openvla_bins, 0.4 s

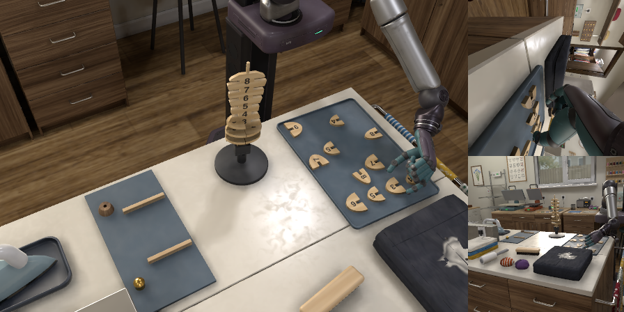R 443 62 1327, -73 66 20, 45 68 -58, 43, tips 15 7 124, 15 86 126, 6 44 74, -10 40 66, -22 39 60. Base. Camera 1950, 1 -66 -75

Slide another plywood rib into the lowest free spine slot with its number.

128 135 136 128 127 127 114 128 128 128 128 128 128 128 128 128 128 128 128 128 128 128 128 128 128
